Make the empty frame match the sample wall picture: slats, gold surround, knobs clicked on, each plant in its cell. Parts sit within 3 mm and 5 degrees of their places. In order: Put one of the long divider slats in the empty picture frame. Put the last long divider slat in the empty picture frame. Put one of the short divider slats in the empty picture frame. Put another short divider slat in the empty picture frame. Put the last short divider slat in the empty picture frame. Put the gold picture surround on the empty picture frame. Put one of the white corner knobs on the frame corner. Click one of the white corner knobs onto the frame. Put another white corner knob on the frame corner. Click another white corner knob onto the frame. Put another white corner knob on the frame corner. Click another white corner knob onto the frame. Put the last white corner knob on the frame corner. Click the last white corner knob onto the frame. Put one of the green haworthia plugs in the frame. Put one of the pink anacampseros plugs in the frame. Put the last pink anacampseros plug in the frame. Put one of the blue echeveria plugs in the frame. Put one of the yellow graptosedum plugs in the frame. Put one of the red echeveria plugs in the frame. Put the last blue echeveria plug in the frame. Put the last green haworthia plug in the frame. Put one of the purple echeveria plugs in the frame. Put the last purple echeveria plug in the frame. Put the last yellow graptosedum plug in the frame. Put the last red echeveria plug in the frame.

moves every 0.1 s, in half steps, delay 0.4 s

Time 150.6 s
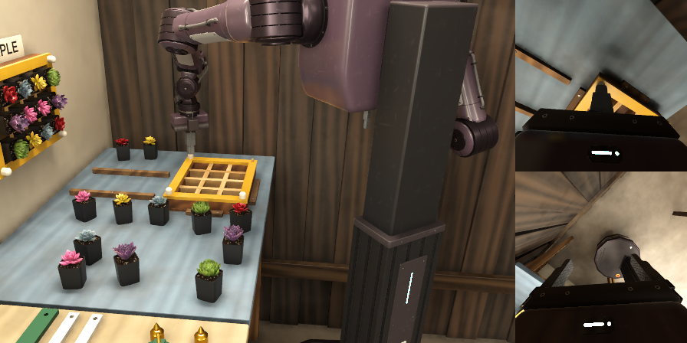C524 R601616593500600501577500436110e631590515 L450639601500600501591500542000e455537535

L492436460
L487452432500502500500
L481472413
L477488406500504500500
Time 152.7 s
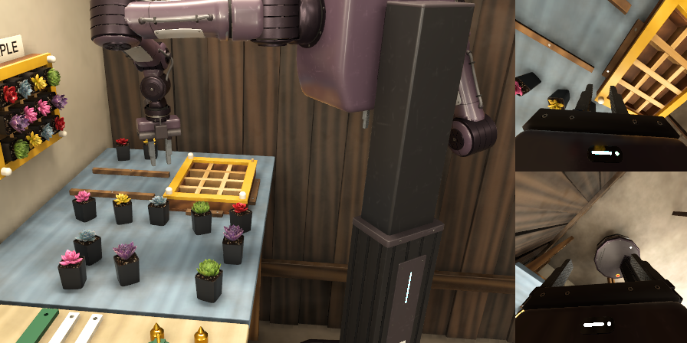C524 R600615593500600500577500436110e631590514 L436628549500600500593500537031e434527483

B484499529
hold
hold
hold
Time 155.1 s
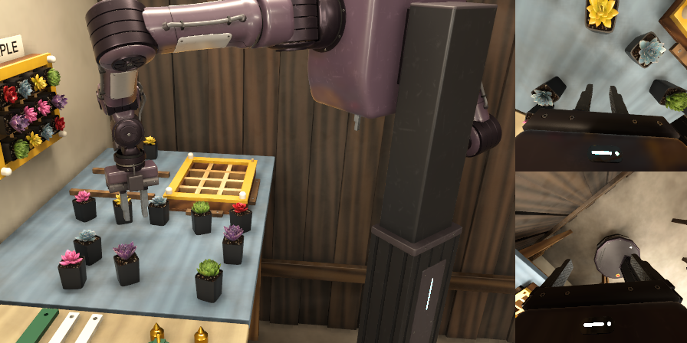C524 R594615589500600500584500446110e634590515 L431642484500600500590500543031e453526430

hold
hold
hold
L503504500
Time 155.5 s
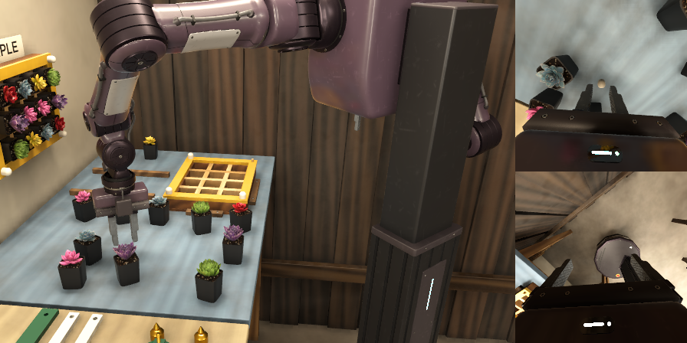C524 R594615589500600501584500446110e633590515 L430645474500600500591500542031e456525426

L506514500
L506532500
L504542502
L504534502
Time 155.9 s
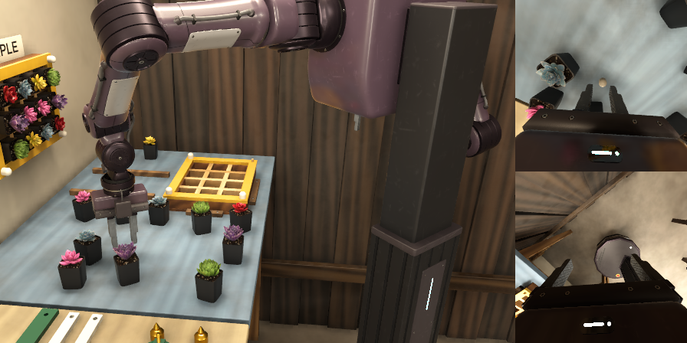C524 R594615589500600500584500446110e634590515 L430646473500600500591500543031e456525426

L504520502
L503508500
hold
hold
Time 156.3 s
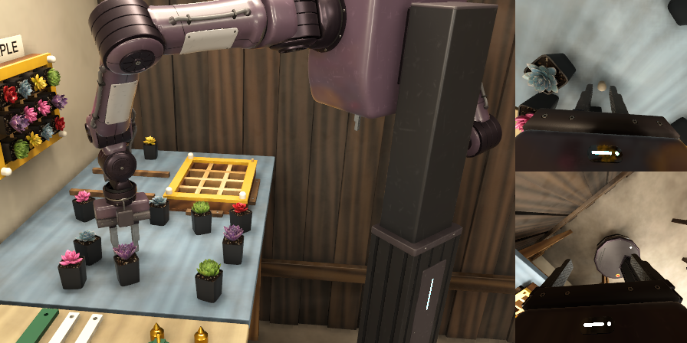C524 R594615589500600500584500446110e634590515 L430653474500600499591500542031e453527431

L503498500500500500469
hold
hold
hold
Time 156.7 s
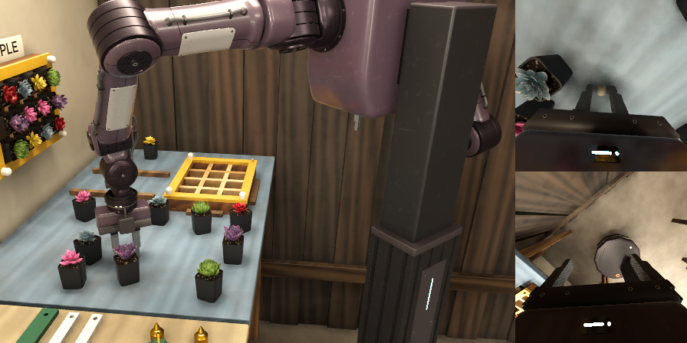C524 R594615589500600501584500446110e634590515 L431655474500600500591500543031e452527431

hold
hold
hold
hold
L501488501
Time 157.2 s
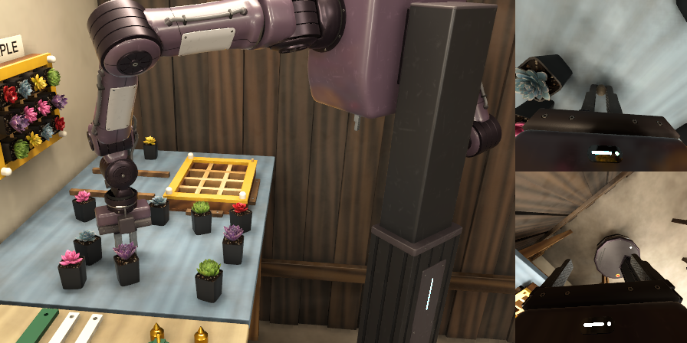C524 R594615589500600500584500446110e634590515 L431655474500600499591500542017e452527432

L504472504
L510448513
L516428523
L527426543
L538438560
L545458576
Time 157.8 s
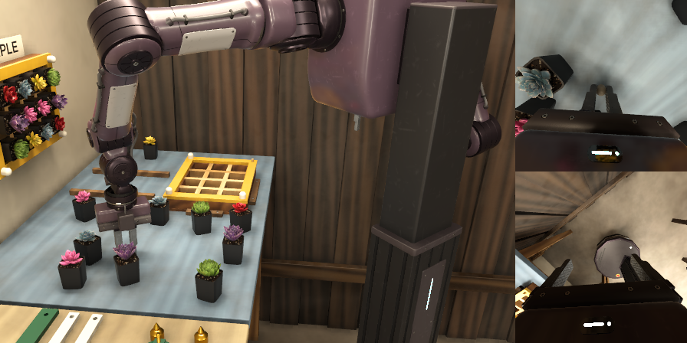C524 R594615589500600500584500446110e634590515 L431649475500600500591500543017e454526428

L549478586
L553490590
L553498590e460510574
L555502589e463508586
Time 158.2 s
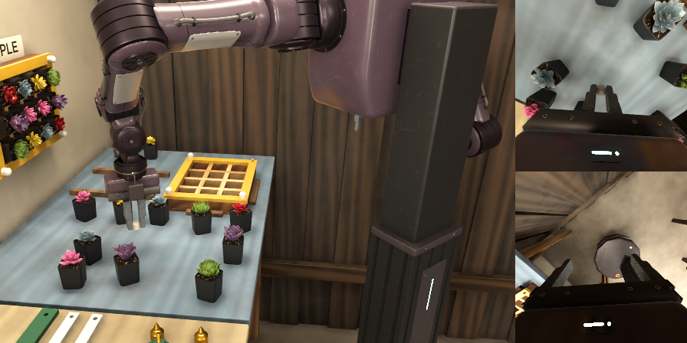C524 R594615589500600501584500446110e634590515 L437636485500600500590501543017e454525428

L553500590e468510591
L555502589e474512591
L553500590
L553500590
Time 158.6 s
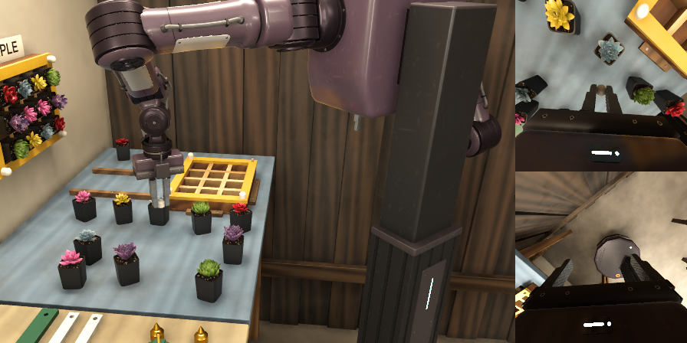C524 R594615589500600500584500446110e634590515 L450635508500600500591500543017e446528445

L555502589
L555502589
L555500589
L553500590e519510598
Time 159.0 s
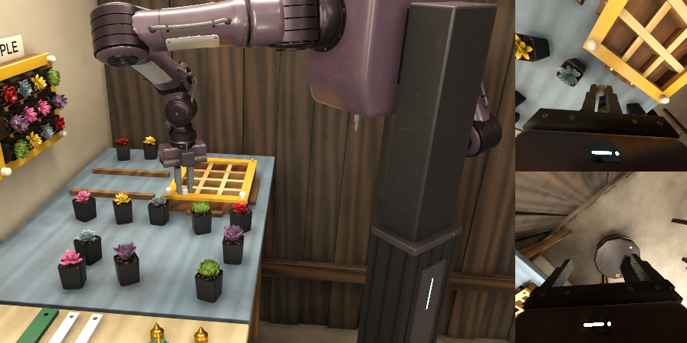C524 R594615589500600500584500446110e634590515 L460635526500600499591500543017e442531467

L552500589e528508598
L552500589
L553502590
L555502589
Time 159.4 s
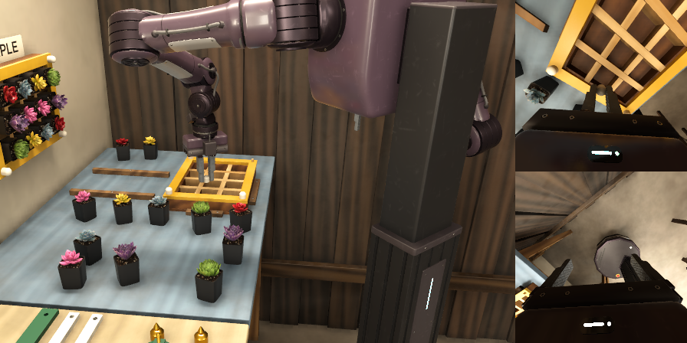C524 R594615589500600500584500446110e634590515 L472636546500600499590500543017e445535489

L552500589
L552500589
L551500587
L549500583
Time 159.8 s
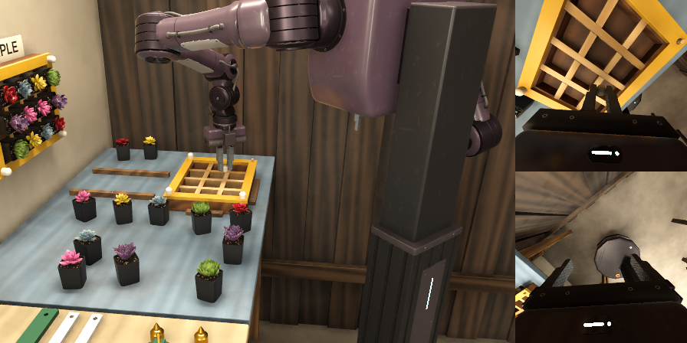C524 R594616589500600500584500446110e634590515 L485637569500600499590501543017e454538509

L544500574
L531500550
L516500526503500500500
L503500509
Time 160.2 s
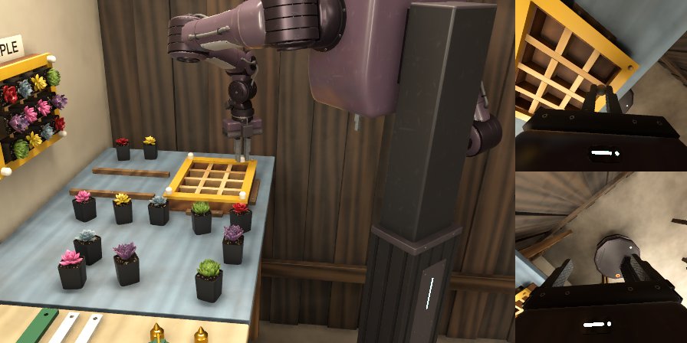C524 R594616589500600500584500446110e634590514 L495637586500600499591500542017e470540527

L499498499
hold
hold
hold
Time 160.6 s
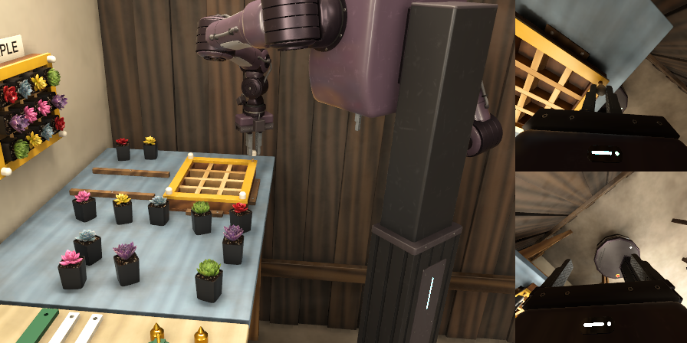C524 R594616590500600500584500446110e634590514 L501637597500600500591500542017e478540532

hold
L497498497
L496500496
hold
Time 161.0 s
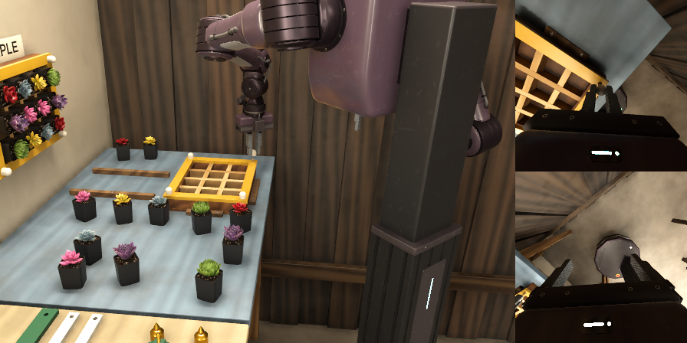C524 R594616589500600500584500446110e634590514 L501637597500600500591500542017e478540532

hold
hold
hold
hold
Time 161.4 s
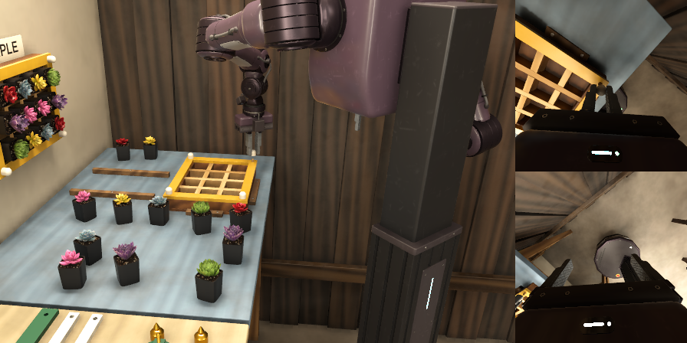C524 R594616589500600500584500446110e634590514 L500638597500600500591500542017e478540532

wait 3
L499500496
L499504496
L499510496
L499516496
L500518497
L499516499
L500512497
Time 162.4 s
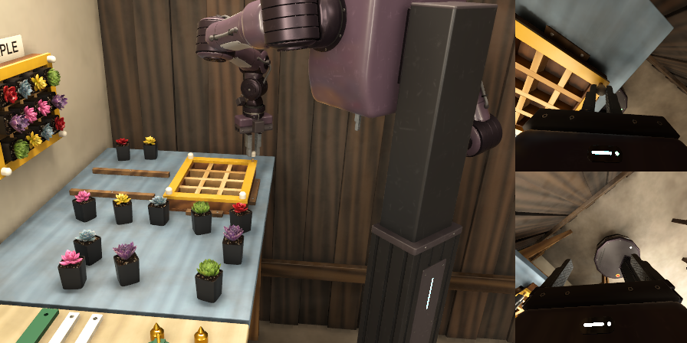C524 R594616589500600500584500446110e634590514 L500639596500600500591500542017e478541532

L500508497
hold
hold
hold
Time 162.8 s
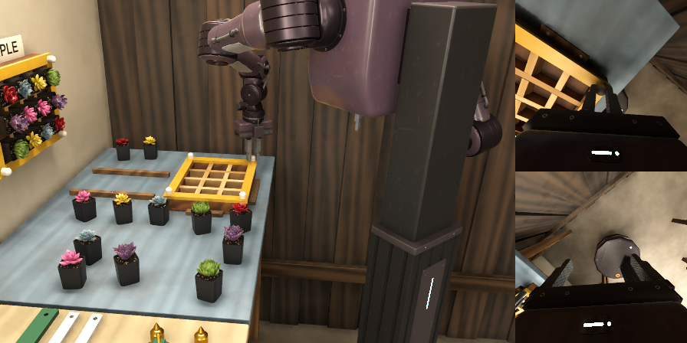C524 R594616589500600500584500446110e634590514 L500643596500600500591500542017e480543532

L499504496500500500510
L499504496500500500507
hold
hold
L500492497
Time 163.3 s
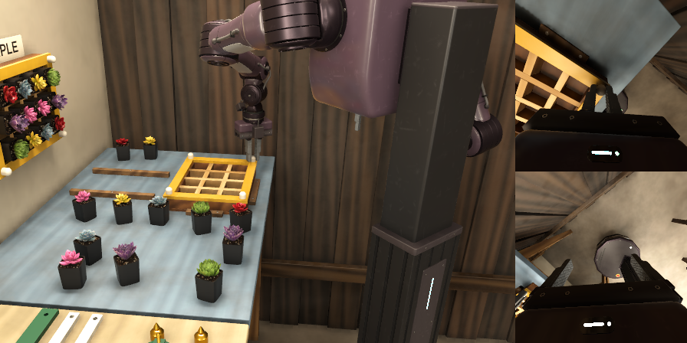C524 R594616589500600500584500446110e634590515 L500643596500600500591500542017e480543532

L500480497
L500474497
L500474497
L501480499
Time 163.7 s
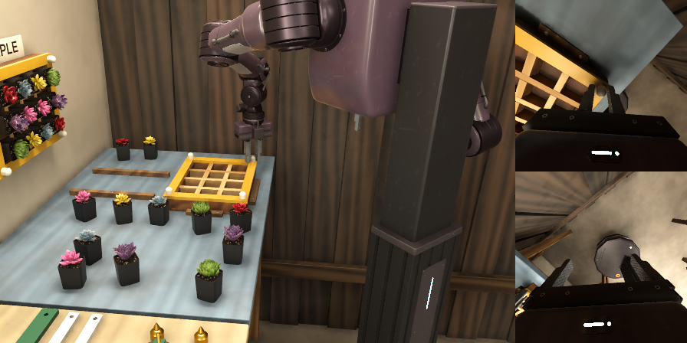C524 R594616590500600500584500446110e634590514 L500643596500600500591500542024e480543532

hold
L500498497
L499498496500500500476
hold
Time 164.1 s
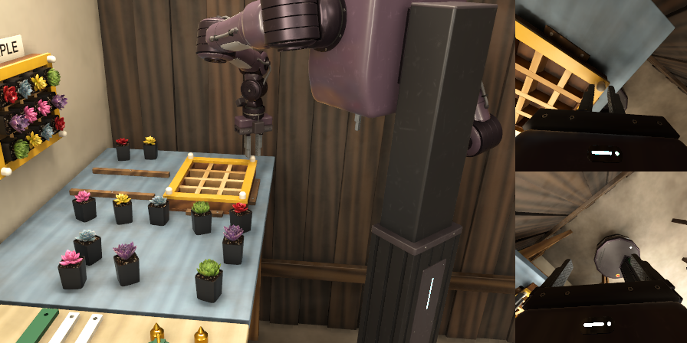C524 R594616589500600500584500446110e634590514 L500638596500600500590500543024e478541532

L500498497
hold
hold
hold
hold
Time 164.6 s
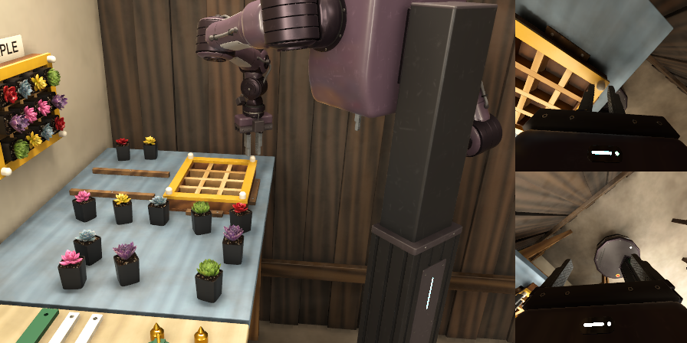C524 R594616589500600500584500446110e634590514 L500638596500600500590500543009e478540532

L500500497
L500504497
L500510497
L499514496
L499520496
L499526496
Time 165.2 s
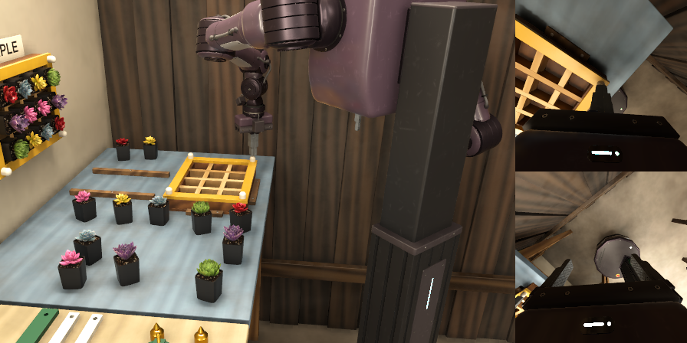C524 R594616589500600500584500446110e634590514 L500638597500600500591500543000e478541532

L499528496
L497528497
hold
hold
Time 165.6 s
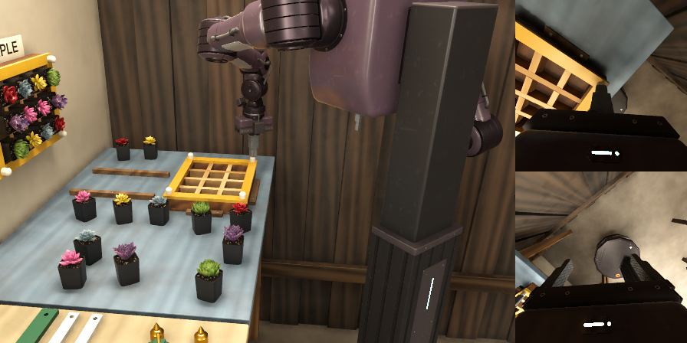C524 R594615589500600501584500446110e634590515 L500639597500600500591500543000e479541532

L499518496
L499502496
L497470494
L495434486500500500540
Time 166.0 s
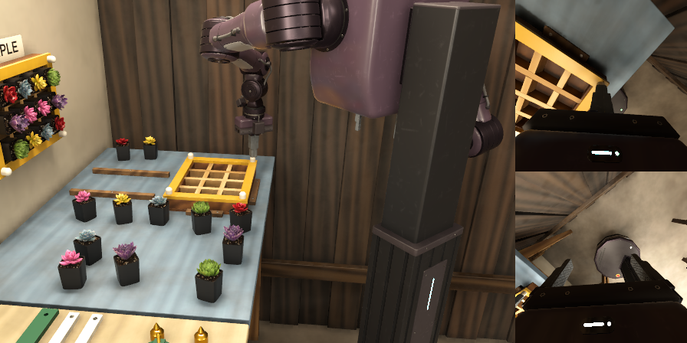C524 R594616589500600501584500446110e634590515 L500639597500600500591500542000e480541533

L488428462501502499540
L480448433501502499540e433458456
L471476412500502500540e430460445
L467496402500504500540
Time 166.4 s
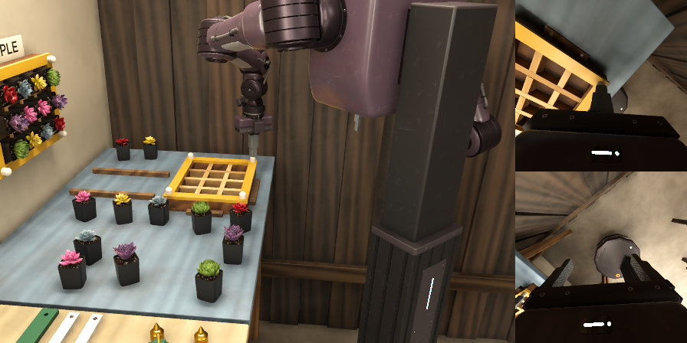C524 R594616590500600500584500446110e634590515 L500633596500600499591500542000e475538531

L465506397499504499539
L465506397499504499500
L467506396500504500500
L467506396499504501500
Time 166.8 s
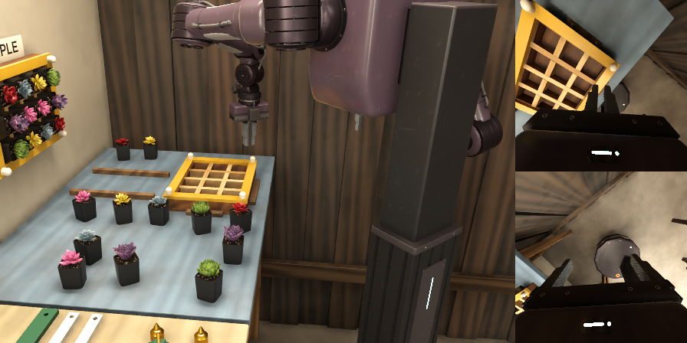C524 R594615589500600500584500446110e634590514 L495626581500600500591500541025e460531518

L467508396499504501500
L465508397500504500500
L465506397499504499500e474488400
L467506396499504499500
